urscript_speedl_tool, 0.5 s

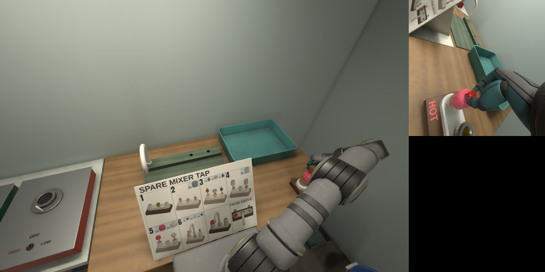R 467 610 440, 0 100 0, -79 0 62, 7, tips 13 25 104, 13 52 106, 5 38 52. Base. Camera 761, 0 68 73, 100 0 0

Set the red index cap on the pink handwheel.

speedl(in_tool([0.001, -0.002, 0.024, 0.00, 0.00, 0.00]), a=5)
rq_move(255)
set_thumb([0.000, 0.000, 0.000])
set_index([0.000, 0.000, 0.000])
set_middle([0.000, 0.000, 0.000])
set_base([0.000, 0.000, 0.000])
